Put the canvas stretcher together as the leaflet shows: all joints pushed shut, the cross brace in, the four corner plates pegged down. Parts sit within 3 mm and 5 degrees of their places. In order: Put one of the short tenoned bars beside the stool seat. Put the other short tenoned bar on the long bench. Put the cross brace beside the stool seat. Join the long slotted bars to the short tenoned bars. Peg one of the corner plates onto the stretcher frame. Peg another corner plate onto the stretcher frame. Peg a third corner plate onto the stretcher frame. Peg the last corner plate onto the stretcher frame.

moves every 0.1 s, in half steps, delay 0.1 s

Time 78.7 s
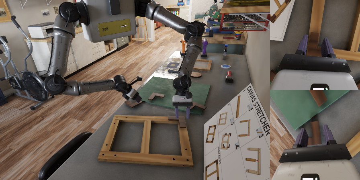C529 R493645471546582534560500420048e393592433 L550640414492578438401500514043e583555501

R498532499 L498460499
R497516501 L499482497
R499506502
R500502500
hold
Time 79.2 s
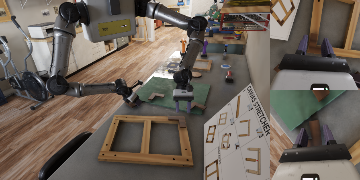C529 R493650471545583534560500420048e394594436 L551633414491578438401500514043e586549501

R501498498500500500460
R500500500500500500460
R500500500500500500460
hold
R500500500500500500460
hold
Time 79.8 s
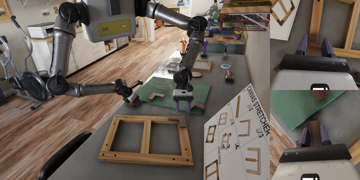C529 R493650471545583534560500420030e394594436 L550633414491578438401500514043e586549501

hold
hold
R500496500
R500478500
R500460500
R500466500
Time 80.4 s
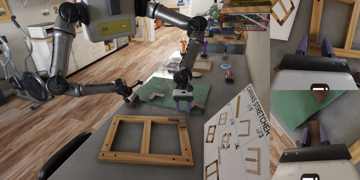C529 R493649471545583534560500420029e394594436 L550633414491578438401500514043e586549501

R500482500
hold
hold
R500500500
hold
R499494497 L497500505500500500505
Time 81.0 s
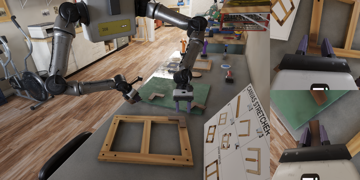C529 R493644471545583534560500420029e394593435 L550633414491578438401500514043e586549501

R497470489500502500500 L485500531503504499500
R494448472500506500500e482488491 L470502559506510499500
R481454439500514500500e462484493 L456502586508514498500
R471474407500520500500 L449504600511516497500
R465492389500524500500 L445502607511516497500
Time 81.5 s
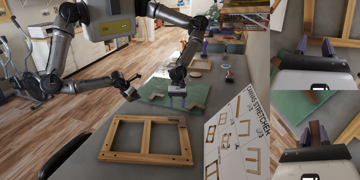C529 R490635462547583531554500416029e390591433 L544633428488581442402500521048e589549506

R467496383500526500500 L445500607511516497500
R467500383500528500500 L447502608511516497500
R466500385499528502500 L447504608511518497500
R464502384499526502500e468464480 L447504608511518497500
R466500385498526499500e472464480 L449502609509516496500
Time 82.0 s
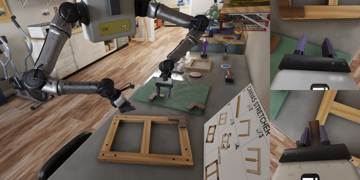C529 R481635432553583519533501406029e378582428 L530633456482586452406500535048e594549517

R466500385498526499500e477468484 L450502608509516496500
R465500386500526500500e482474487 L450506603509516496500
R466500385500526500500e488478485 L463520578509512496500
R465500382500528500500e492480486 L476532551506508499500
R465500382499528502500 L488528523503504499500
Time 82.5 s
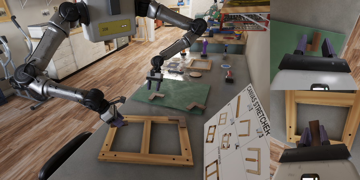C529 R473635402556583506510500401029e372574424 L518636480480590461411500546048e594554524

R465500386499526502500 L495514508
R466502387498524499500 L500504500
R467510395498524499500
R478532430500516500500
R491548469499508502500
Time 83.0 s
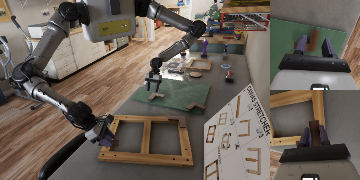C529 R464636373556583493488500401029e374572420 L517639482480590462412500548048e593557524

R499544494
R501526503
R500510500500500500500
R500504500
R500502500
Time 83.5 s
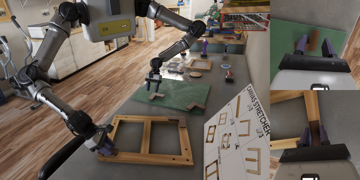C529 R463644371555583492486500401029e378575421 L517639482480590462412500547048e593557524

hold
hold
hold
R502504501
R502510501
R502516501
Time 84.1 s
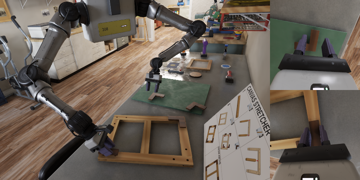C529 R463644371556583492486500401029e378575421 L517639482480590462412500547048e593557524

R500516500
R500516500
R500516500
R500512500
hold
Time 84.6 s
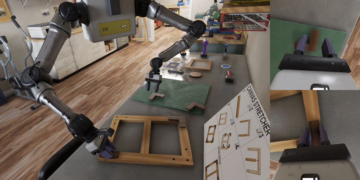C529 R464648371556583492486500401029e380577422 L517639482480590462412500547048e593557524

hold
R500500500
R500500500500500500514
R500498500
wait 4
R500496500
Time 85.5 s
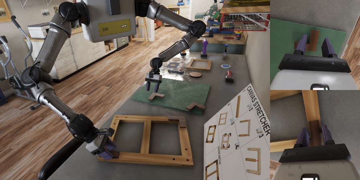C529 R464648371556583492486500401043e380577422 L517639482480590462412500547048e593557524

R500470500e485482491
R500442500e473470486 L500504500
R498430499e472466488 L498520499496500502500
R500436500 L498538499493500503500
R499460502 L501544503
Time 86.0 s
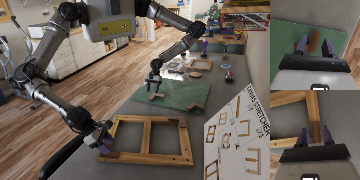C529 R463637371555583492486500401043e376573420 L517642482479589461412500548048e593558525

R500482500 L500540500497500501500
L500524500
hold
hold
L503500499500500500460
L501500498500500500460
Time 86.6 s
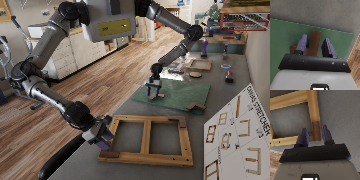C529 R463633371556583492486500401043e374570419 L517648482478589459412500547048e590563527

L500500500500500500460
hold
hold
L500500500500500500460
hold
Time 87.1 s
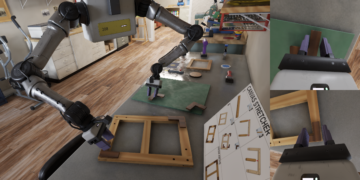C529 R463633371556583492486500401043e374570419 L517648482478589459412500547031e590563527

hold
L500496500
L500478500
L500460500
L500466500
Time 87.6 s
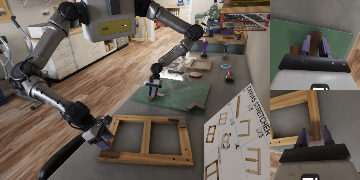C529 R463633371556583492486500401043e374570419 L517647482478589459412500547029e591562527

L500482500
hold
hold
hold
L489474488500498500500
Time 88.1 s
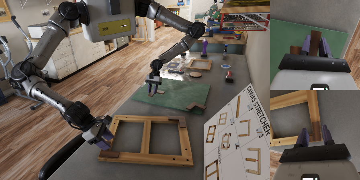C529 R463633371556583492486500401043e374570419 L517642482478589459412500547029e592559527

L472454473500496500500e496494472
L448460447500492500500e475514445
L429484428500488500500e450536422
L415496417500484500500e434542409
L415500417500484500500
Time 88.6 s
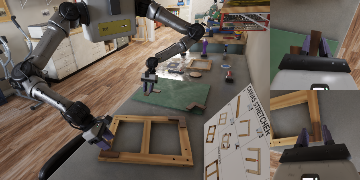C529 R464633371556583492486500401043e374570419 L508635473480589458410500543029e588562516

L417500418500484500500
L416500420500484500500
L414498418499484502500
L417498418499484502500
L417498418500484500500
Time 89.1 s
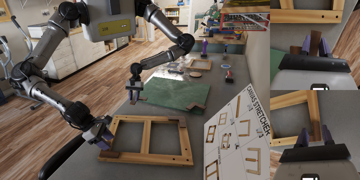C529 R463633371556583492486500401043e374570419 L486635451486589456404500529029e567571495

L417500418498486499500
L417500418498486499500
L424506425500486500500
L447526448500490500500
L474548477
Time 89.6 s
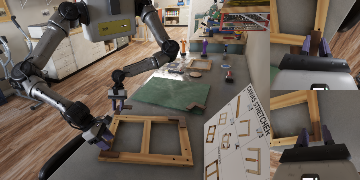C529 R463633371556583492486500401043e374570419 L464636430493589455401500516029e541574480

L496544495
L503526502
L503512499
hold
hold
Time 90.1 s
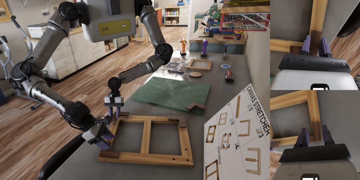C529 R464633371556583492486500401043e374570419 L461644426493589454401500514029e535577480

hold
hold
L501506503
L500510504
L501514503
L500516500
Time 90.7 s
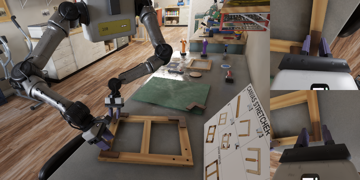C529 R463633371556583492486500401043e374570419 L461645427494589454401500514029e534578481

L498516499
L498516499
L500510500
hold
hold
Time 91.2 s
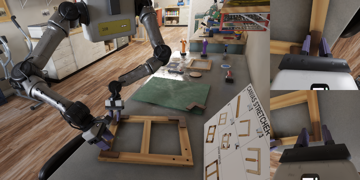C529 R463633371556583492486500401043e374570419 L461649427494589454401500514029e533579482

L500498500
L500496500500498500514
hold
L500500500500500500500
hold
L500494500
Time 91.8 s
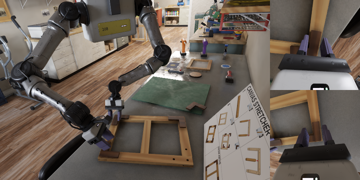C529 R463633371556583492486500401043e374570419 L461648427494589454401500514043e533579482

L502468501500498500500
L509444501500494500505
L533446504500482500500
L556464509500470500500
L567482513500462500500
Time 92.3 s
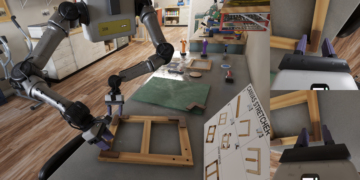C529 R463633371556583492486500401043e374570419 L464640427496589454400500508048e537577481

L570494513500458500500
R500500500 L568498512500458500500
L567500513500460500500
L569498514498460499500
L571498514499458497500
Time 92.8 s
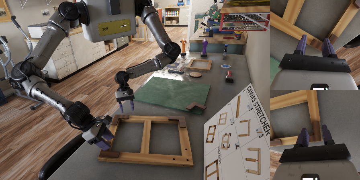C529 R463633371556583492486500401043e374570419 L481637431512589455404499473048e547579487

L570498513501458498500
L567498513500460500500
L569498514500460500500
L569498514500460500500
L569498514500458500500
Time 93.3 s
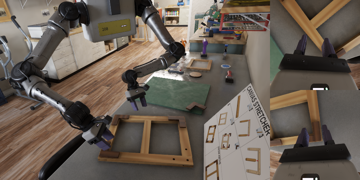C529 R463633371556583492486500401043e374570419 L499636434528588463420500440048e555581494

L569498514501458498500
L568498516501460498500
L566498515498460499500
L568498516498460499500
L568498516500460500500
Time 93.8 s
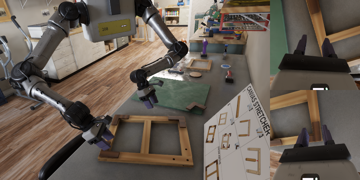C529 R464633371556583492486500401043e374570419 L517636438540588475447500415048e561582502

L568498516501458498500
L566498515501458498500
L564498514500460500500
L566498515500460500500
L568498516500460500500
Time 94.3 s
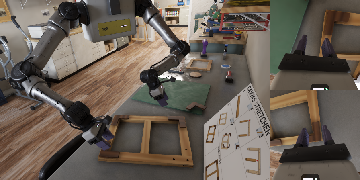C529 R463633371556583492486500401043e374570419 L534635443546588491482500402048e566582508

L565498517501460498500
L565496517501460498500
L565498517500458500500
L565498517500460500500
L563498516500460500500
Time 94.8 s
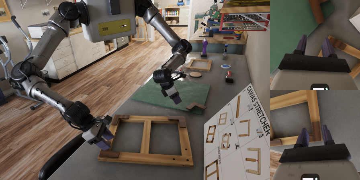C529 R463633371556583492486500401043e374570419 L551635447546588509519500402048e570582513

L563496516501460498500
L563498516501460498500
L563498516500460500500
L562500515500460500500
L552512511498466499500
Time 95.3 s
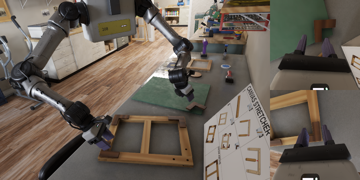C529 R463633371556583492486500401043e374570419 L568634451540588525552501415048e573581517

L537526509498476499500
L517526506500488500500
L506516501
hold
hold
